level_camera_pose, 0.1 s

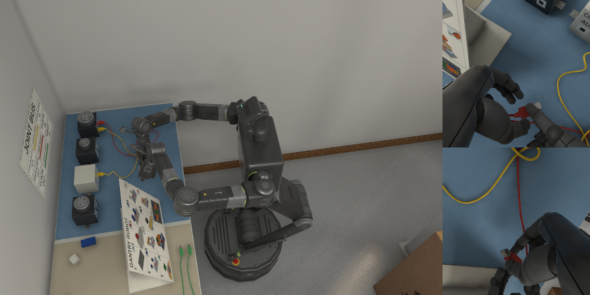R -345 1537 1046, -6 55 -83, 19 82 53, 2, tips 15 35 124, 16 58 125, 6 45 62, -10 43 56, -22 42 51. L -332 1524 1021, -19 78 59, 31 -52 79, 31, tips 15 -24 124, 23 -70 125, 6 -70 125, -10 -41 66, -21 -39 60. Base. Camera 1652, 3 79 61, 100 -3 0
R414884512494555417519582553002t500500500i500500500m500500500r500500500l500500500 L417881505481578559531448579031t500500500i500500500m500500500r500500500l500500500 B500500500

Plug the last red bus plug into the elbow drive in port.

R414884511494555417519582553000t503519493i503482493r499500501 L416884507480578559531448579031m501500500
